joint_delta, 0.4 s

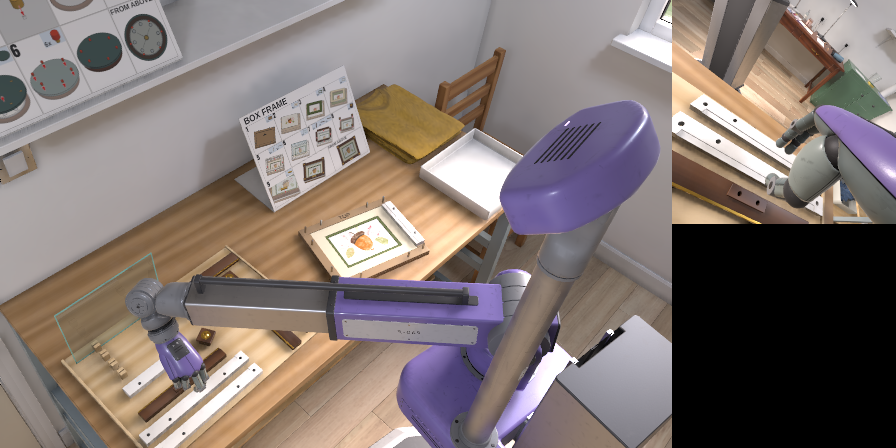R joints -47 82 268 24 -110 -138, 451 512 92, 0 0 -100, -99 -13 0, 35, tips 15 22 122, 23 72 122, 6 72 123, -8 31 78, -18 32 70. Torso joints 697. Base. Camera -267 744 1390, 52 -44 -73, -59 -80 6

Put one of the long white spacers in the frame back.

R490475509478508463499t500500500i500500500r500500499l500501500 B500500500
